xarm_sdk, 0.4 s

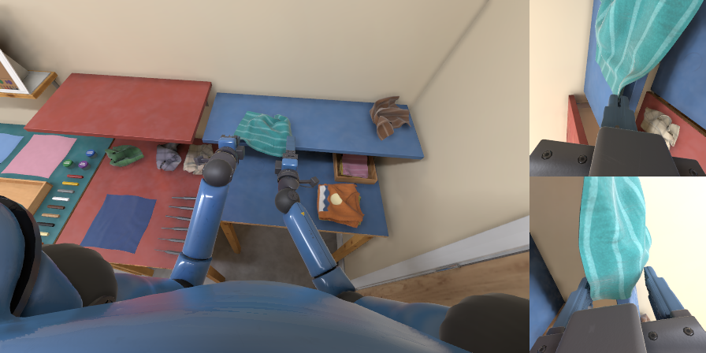R 609 -27 1119, 99 1 -10, 10 0 99, 70. L 590 162 1158, 89 0 -46, -46 -4 -89, 2. Base. Camera 99 8 1755, 51 6 -86, 11 -99 0
right.set_servo_cartesian([609.4, -27.1, 1118.5, 96.0, 0.0, 90.5])
right.set_gripper_position(634)
left.set_servo_cartesian([590.4, 162.4, 1157.6, -117.3, -1.9, -88.7])
left.set_gripper_position(17)
base.move(0.0, 0.0, 0.0)

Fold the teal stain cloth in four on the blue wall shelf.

right.set_servo_cartesian([603.4, -27.1, 1128.3, 96.1, 0.0, 90.5])
right.set_gripper_position(528)
left.set_servo_cartesian([590.1, 162.3, 1158.1, -117.2, -1.9, -88.7])
left.set_gripper_position(0)
base.move(-0.1, 0.0, 0.0)
